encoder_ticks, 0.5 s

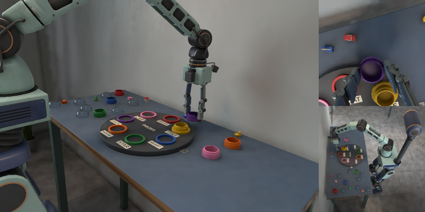R joints 22 54 1 72 0 53 -21, 604 -227 72, 1 0 -100, -2 -100 0, 52. Torso joints 416. Base. Camera -142 -792 412, 66 67 -33, 72 -69 4
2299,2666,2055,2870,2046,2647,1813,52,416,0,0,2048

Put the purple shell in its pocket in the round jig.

2234,2505,2055,3173,2049,2512,1878,43,416,0,0,2048
